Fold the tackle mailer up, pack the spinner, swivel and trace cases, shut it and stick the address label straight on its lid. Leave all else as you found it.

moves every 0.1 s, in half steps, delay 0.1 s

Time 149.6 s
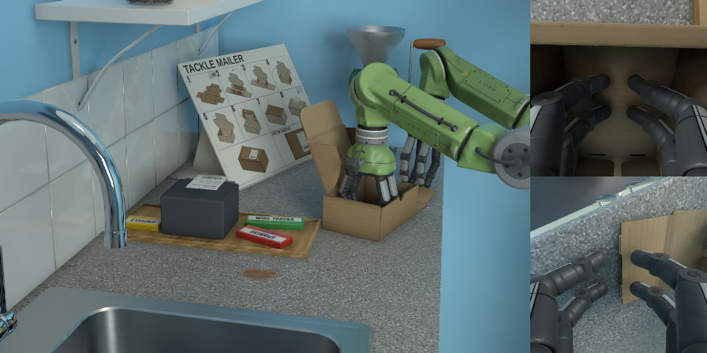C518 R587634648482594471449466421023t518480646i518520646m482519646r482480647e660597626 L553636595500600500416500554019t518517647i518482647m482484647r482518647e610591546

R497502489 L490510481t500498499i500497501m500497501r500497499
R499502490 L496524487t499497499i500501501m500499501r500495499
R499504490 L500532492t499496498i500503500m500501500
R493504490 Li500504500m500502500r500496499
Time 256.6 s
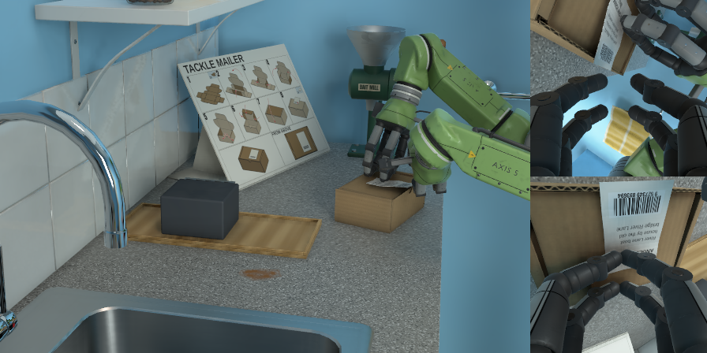C518 R560620617467590473457460419000t519497644i518509648m482507647r482494647e642602606 L579612595511547587487414548021t519519647i518481646m482481647r482519647e635591498

R491504511501504501500t499502499i500484493m500487494r500513494
R493504510500504500500t499508496i500476488m500478489r500521489
R496506507t500511495i500473485m500475486r500524487
Rr500523487
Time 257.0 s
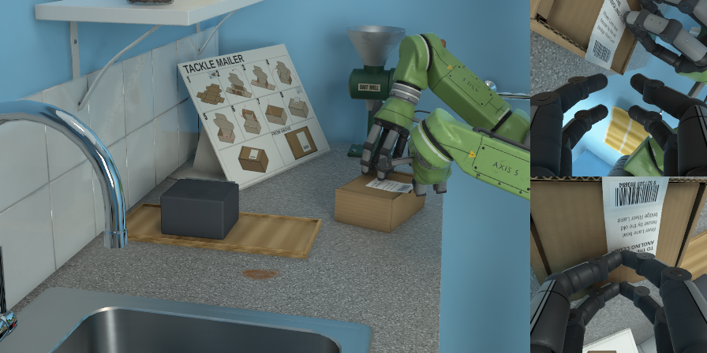C518 R559620618466590474456460420000t519497644i518507648m482506647r482495646e641602607 L579612595511547587487414549021t519519647i518481646m482481647r482519647e635591498

hold
hold
R504492504 L501516501e500512500
R510480510 L501532504e499522499
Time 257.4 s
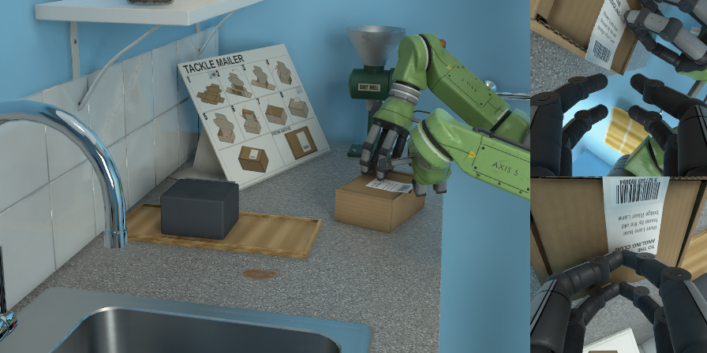C518 R559620618466590474455460420000t519498644i518507648m482505647r482495646e641602607 L579612595511547587487414549021t519519647i518481646m482481647r482519647e635591498

R521482519497500494500i500474485r500523487 L503536506e499526499
R531494523493500487500 L503528506e499524499
R531502520490500487500 L501522504e497520500
R525508515494500491500 L499516504
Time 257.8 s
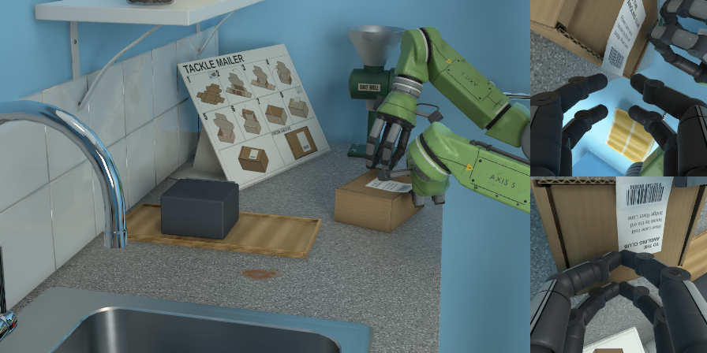C518 R563618622469591472453460421000t519497644i518507648m482505647r482495646e641598608 L579619596511547587487413548021t519519647i518481646m482481647r482519647e635596498

R517516509497500494500 L496512507
R510520504 L496508507
R504514501500500500500t500508496i500478488m500481489r500519490 L496498504
Rt500500499i500488494m500491495r500508496 L499490501
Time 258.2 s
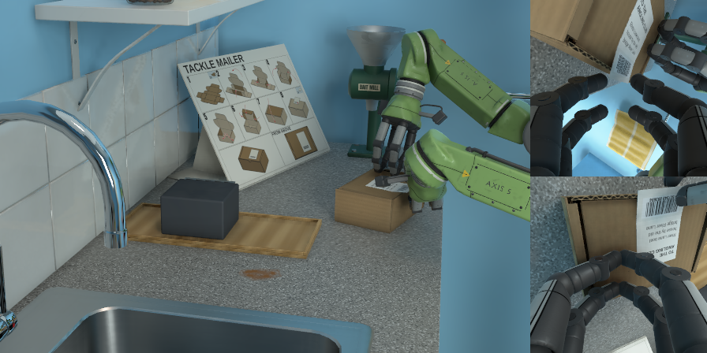C518 R566621624473591469452460422000t519497644i518507648m482505647r482495646e643597608 L578621598511547587487414548021t519519647i518481646m482481647r482519647e633598499

Ri500489495m500491496r500507497 L499484501
Rt500506497i500481490m500482491r500516492 L500484500
Rt500511494i500474485m500475486r500522487 L499486501
Rt499512495r500522488 L499486501
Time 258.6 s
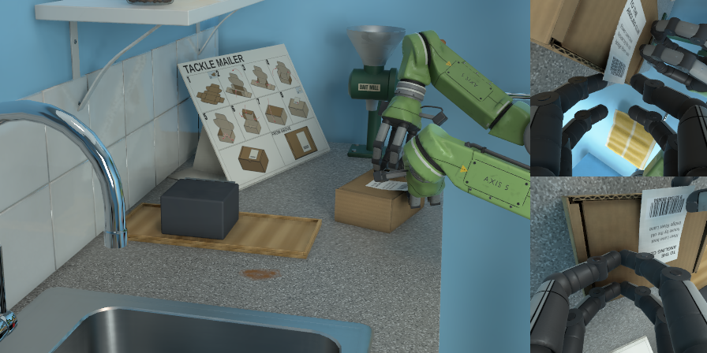C518 R566621624473591469452460422000t519496644i518507648m482507647r482496646e643598608 L577619598511547587487414549021t519519647i518481646m482481647r482519647e633597499

L497486503
L496488501
Rt500511495 L496494501
hold
